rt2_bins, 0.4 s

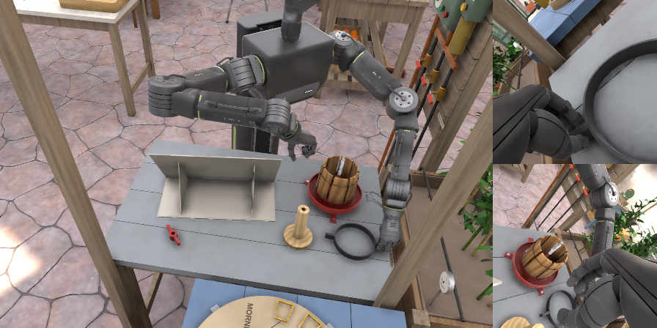R 390 -184 1097, 6 1 -100, 4 100 1, 27, tips 12 20 104, 20 60 105, 5 60 105, -8 34 55, -18 33 50. L 620 36 776, 0 -1 -100, -77 64 0, 5, tips 13 -30 104, 20 -47 105, 5 -48 105, -9 -36 47, -18 -35 43. Base. Camera 996 -753 1837, -61 39 -69, 51 86 3

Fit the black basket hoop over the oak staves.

0 154 152 60 131 120 180 168 128 128 128 128 128 128 128 128 128 128 128 128 128 128 128 128 128 128 128 128 128 255 128 128 128 128 128 128 128 128 128 128 128 128 128 128 128 128 128 128
